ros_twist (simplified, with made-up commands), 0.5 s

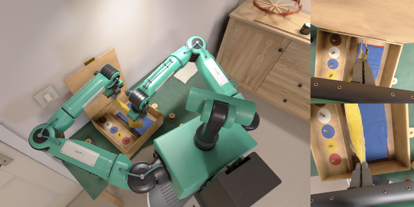R 388 131 187, 15 6 -99, 35 -94 0, 2. L 563 192 221, 16 6 -99, 34 -94 0, 2. Base. Camera -93 271 1019, 51 -27 -82, -48 -87 -2

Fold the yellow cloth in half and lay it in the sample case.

right_twist: {linear: {x: -0.006, y: 0.009, z: -0.020}, angular: {x: -0.04, y: 0.13, z: -0.01}}
right_gripper: {position: 0.000}
left_twist: {linear: {x: 0.000, y: 0.008, z: -0.058}, angular: {x: -0.04, y: 0.14, z: 0.00}}
left_gripper: {position: 0.000}
cmd_vel: {linear: {x: 0.000, y: 0.000}, angular: {z: 0.000}}
